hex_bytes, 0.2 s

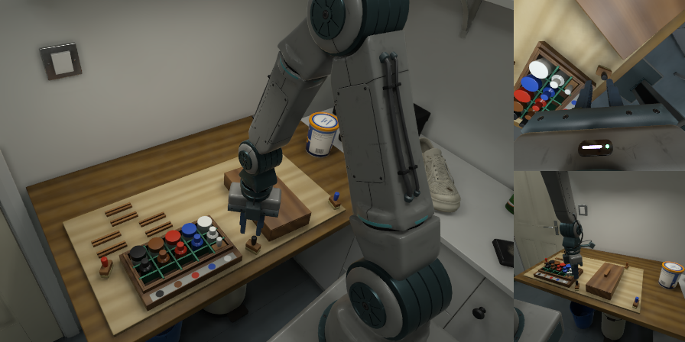R 47 694 600, -1 100 0, 99 1 -10, 25. Base. Camera 787, 6 65 76, 100 -9 0

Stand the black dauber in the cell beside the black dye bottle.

816854848800800800C4E800800800
